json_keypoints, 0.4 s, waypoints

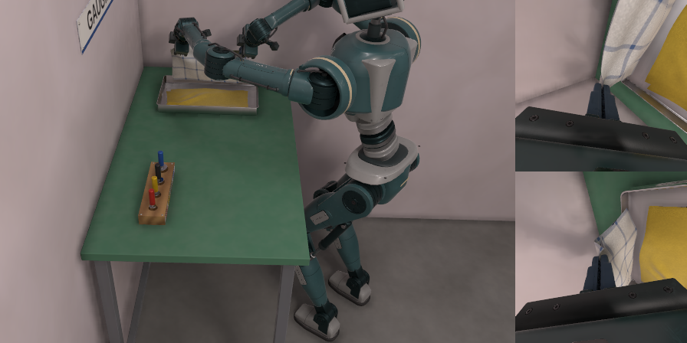R 556 -30 174, 64 -35 -69, -46 55 -70, 2. L 742 123 174, 64 -36 -68, -45 55 -71, 2. Base. Camera -640 1422 1037, 48 -64 -60, -78 -63 5
{"right": {"points": [479.1, 12.0, 256.2, 561.0, -35.6, 181.8, 550.9, -23.6, 166.3]}, "left": {"points": [666.0, 165.9, 255.5, 737.3, 128.6, 165.9, 747.3, 116.5, 181.6]}, "base": [0.0, 0.0, 0.000]}

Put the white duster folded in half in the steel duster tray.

{"right": {"points": [432.4, 69.3, 169.0, 508.8, 27.3, 86.0, 498.9, 39.0, 73.3]}, "left": {"points": [619.5, 222.9, 168.0, 686.5, 191.3, 73.1, 696.2, 179.5, 86.0]}}
